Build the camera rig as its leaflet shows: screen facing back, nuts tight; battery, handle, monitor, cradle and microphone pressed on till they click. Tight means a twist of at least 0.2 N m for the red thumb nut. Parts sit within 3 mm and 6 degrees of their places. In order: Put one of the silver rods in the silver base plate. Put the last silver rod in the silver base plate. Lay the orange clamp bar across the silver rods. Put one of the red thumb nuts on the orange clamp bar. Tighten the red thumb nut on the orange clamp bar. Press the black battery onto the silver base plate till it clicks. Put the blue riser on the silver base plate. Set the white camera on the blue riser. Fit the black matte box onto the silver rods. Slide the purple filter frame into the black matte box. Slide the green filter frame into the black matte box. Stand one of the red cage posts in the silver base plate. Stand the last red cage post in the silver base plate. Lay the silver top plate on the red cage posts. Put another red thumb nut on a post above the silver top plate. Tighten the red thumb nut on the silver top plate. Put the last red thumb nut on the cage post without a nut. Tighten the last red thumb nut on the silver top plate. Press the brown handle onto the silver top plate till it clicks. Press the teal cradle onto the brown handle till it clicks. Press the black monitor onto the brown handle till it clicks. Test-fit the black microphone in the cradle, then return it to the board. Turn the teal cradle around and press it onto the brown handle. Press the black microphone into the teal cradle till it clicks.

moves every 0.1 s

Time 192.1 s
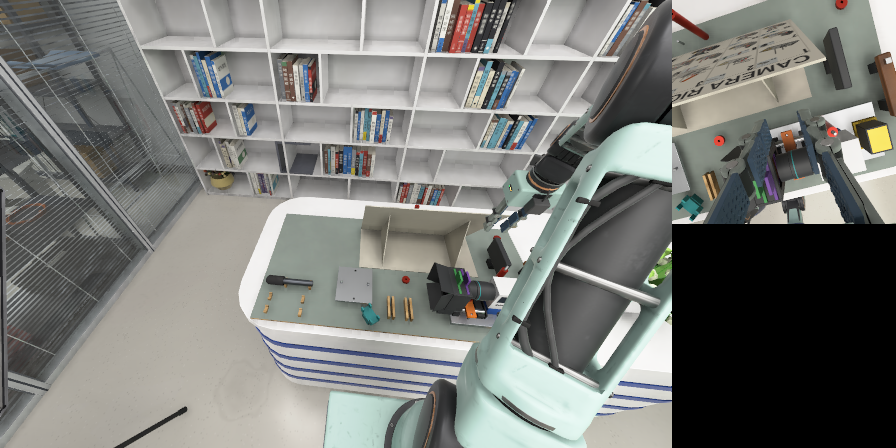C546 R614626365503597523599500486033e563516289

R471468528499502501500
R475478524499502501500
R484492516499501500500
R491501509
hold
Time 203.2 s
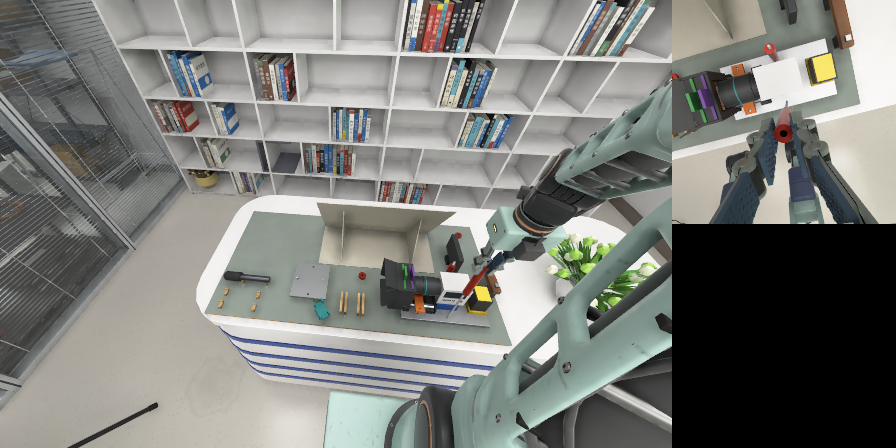C547 R589625327502599516599499489017e547504258

R499504501
R499506501
R500506500
R500505500
R500505500
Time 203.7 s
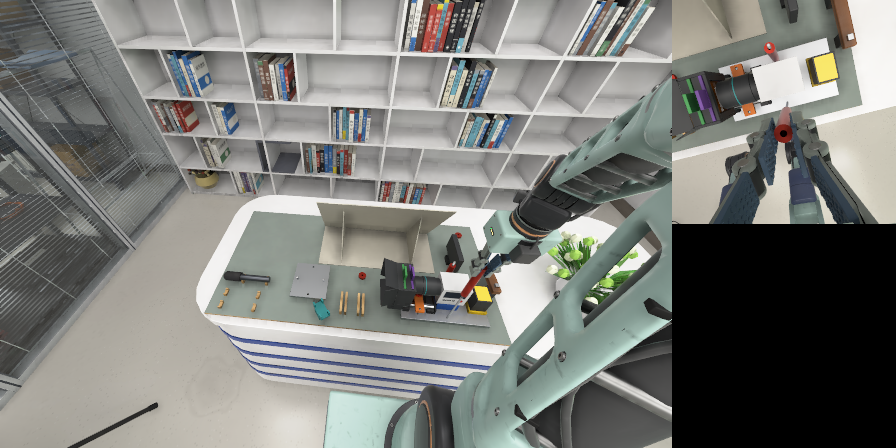C547 R589627328502599516599500489017e547504261

R500505500
R500506500
R500506500
R500505500
R500505499
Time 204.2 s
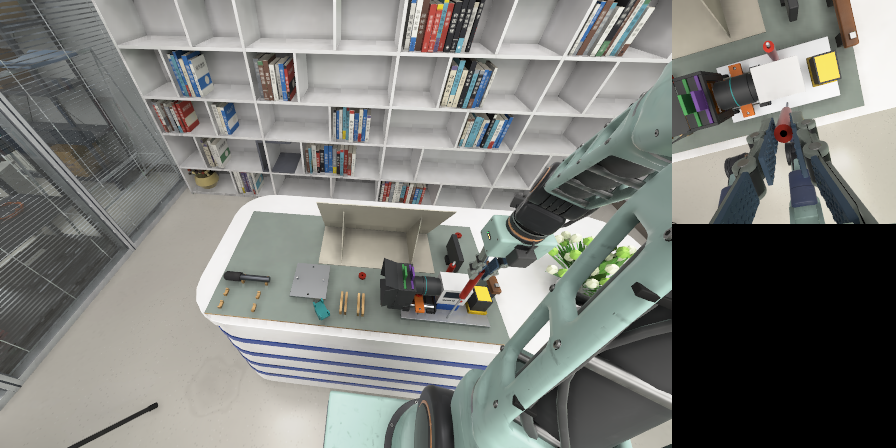C547 R589631328502599516599500489017e548505263

R500505499
R500505500
R500506500
R500506500
R500505500501500500500
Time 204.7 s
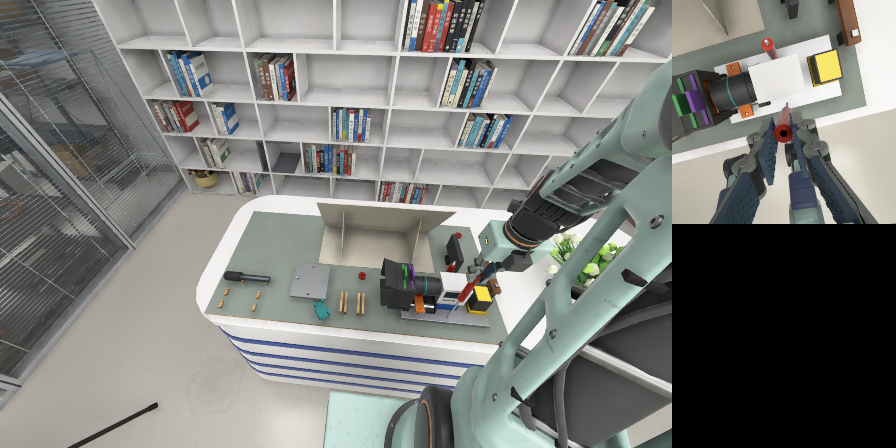C547 R589634328502599516599499489017e548505265

R500505500
hold
R500501500
hold
hold
R500507500
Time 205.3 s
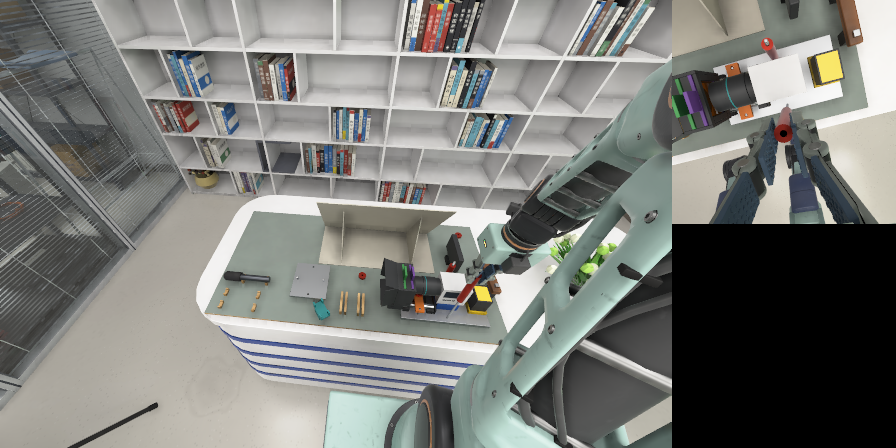C547 R589635328502599517599500489017e549506266

R500514500
R500519500e503505518
R500521500
R500522500
R500522499
